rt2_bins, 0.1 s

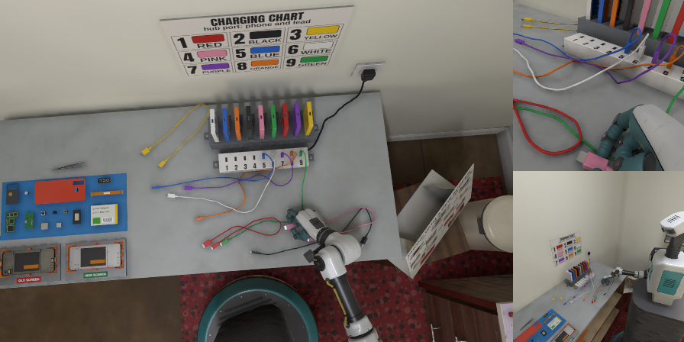R 433 -277 816, 5 49 -87, 100 -2 4, 3, tips 18 34 105, 19 61 107, 6 43 66, -10 40 59, -21 40 53. Base. Camera 434 -174 2091, 16 -5 -99, -34 -94 -1

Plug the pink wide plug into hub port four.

0 128 128 128 128 128 128 255 128 128 128 128 128 128 128 128 127 128 128 128 128 128 128 128 128 128
